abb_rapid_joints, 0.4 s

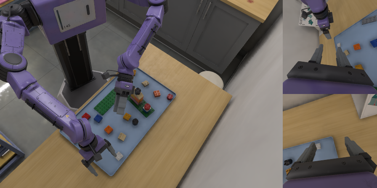R joints 100 27 59 53 93 50 0, 767 -247 124, 54 11 -83, 19 -98 0, 94. L joints 103 20 73 88 57 30 -31, 639 -92 221, 59 -62 -52, -61 8 -79, 44. Torso joints 780. Base. Camera 942 -298 1030, -34 36 -87, 59 80 10
T_ROB_R: MoveAbsJ [100.3,27.1,59.4,52.5,93.4,49.8,-0.3], vmax, fine, tool0;
T_ROB_R: g_MoveTo 94.0;
T_ROB_L: MoveAbsJ [102.8,20.2,73.3,87.5,57.5,30.1,-30.9], vmax, fine, tool0;
T_ROB_L: g_MoveTo 44.3;
Set_torso [780.4];
Set_base [0.0,0.0,0.0];

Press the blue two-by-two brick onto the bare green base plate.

T_ROB_R: MoveAbsJ [100.3,27.2,59.3,52.6,93.4,49.8,-0.3], vmax, fine, tool0;
T_ROB_L: MoveAbsJ [99.2,15.6,74.4,83.8,65.9,37.2,-25.3], vmax, fine, tool0;
Set_base [-0.1,0.0,0.0];
